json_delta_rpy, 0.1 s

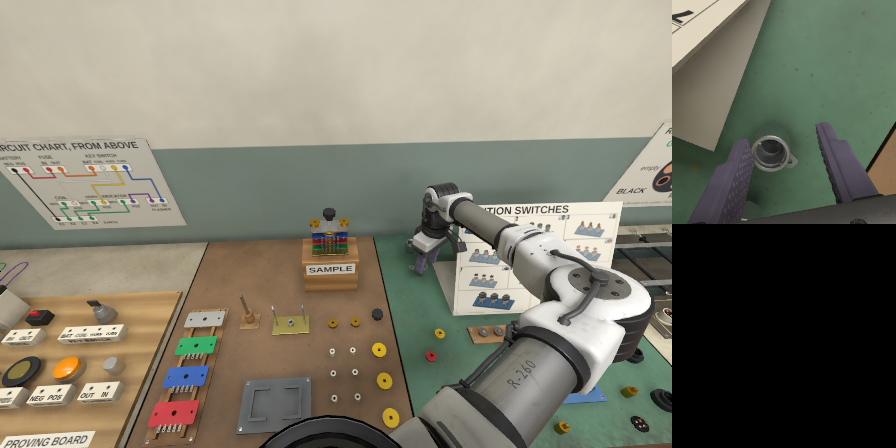R 755 -286 81, -5 -4 -100, -60 80 0, 49. Base. Camera 254 -4 685, 75 -4 -66, -5 -100 0

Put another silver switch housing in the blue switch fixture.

{"arm": {"position": {"x": 8.0, "y": -0.6, "z": 0.4}, "rotation": {"roll": 0.1, "pitch": 0.0, "yaw": -4.2}}}
